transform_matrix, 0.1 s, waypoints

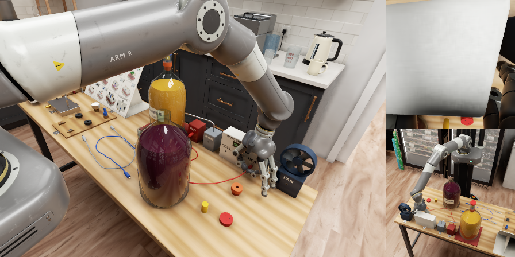R 667 -259 42, -8 9 -99, -26 -96 -7, 0, tips 0 -14 159, 30 96 176, 0 7 161, -30 96 176. Base. Camera 54 -359 610, 72 40 -56, 52 -85 6
matrix: 0.963 -0.258 -0.076 0.667 -0.252 -0.964 0.088 -0.259 -0.096 -0.065 -0.993 0.042; gripper: 0.000; thumb: 0.000 -0.014 0.159; index: 0.030 0.096 0.176; middle: 0.000 0.007 0.161; ring: -0.030 0.096 0.176
base: 0.000 0.000 0.000

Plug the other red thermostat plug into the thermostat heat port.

matrix: 0.963 -0.260 -0.066 0.683 -0.255 -0.963 0.082 -0.263 -0.085 -0.062 -0.994 0.044; thumb: 0.000 0.003 0.147; index: 0.030 0.094 0.176; middle: 0.000 -0.019 0.141; ring: -0.030 0.095 0.176
